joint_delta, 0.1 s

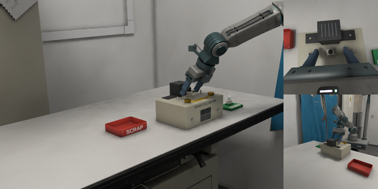R joints 51 43 78 111 -81 50 -109, 628 14 119, 54 -8 -84, -14 -99 1, 74. Torso joints 398. Camera -75 1117 431, 64 -73 -24, -76 -65 -4

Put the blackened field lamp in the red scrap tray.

R500500500500500500500460
